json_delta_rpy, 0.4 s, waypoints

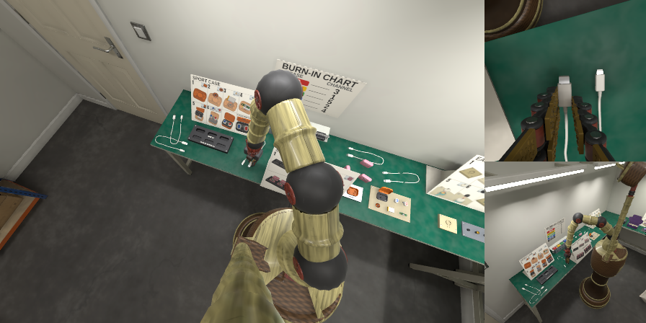R 423 300 53, 1 0 -100, 22 98 1, 15. Base. Camera 33 218 1088, 33 12 -93, 35 -94 0

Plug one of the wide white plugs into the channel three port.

{"arm": {"position": {"x": -0.8, "y": 39.7, "z": 100.3}, "rotation": {"roll": 5.3, "pitch": -2.6, "yaw": -20.9}, "grip": 0.00}, "base": {"forward": 0.1, "left": 0.1, "turn_left": 0.0}}
